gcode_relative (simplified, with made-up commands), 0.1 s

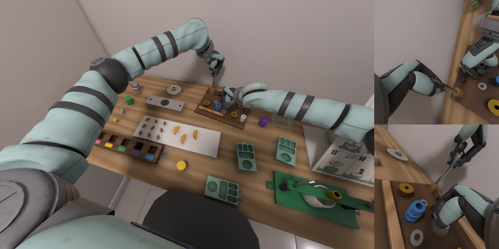R 618 11 17, 11 27 -96, 89 40 21, 0, tips 18 37 68, 14 43 105, 5 37 62. L 673 68 118, 0 0 -100, -75 66 0, 0, tips 13 -30 105, 14 -48 105, 5 -37 55. Base. Head 17 46. Camera 168 24 468, 51 21 -84, 29 -96 -6

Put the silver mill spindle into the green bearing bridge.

T2 G91 G1 X0.1 Y0.0 Z2.0 A0.0 B0.0 C0.0 S0.1
T2 M100 (middle) 0.0 -0.1 -1.4
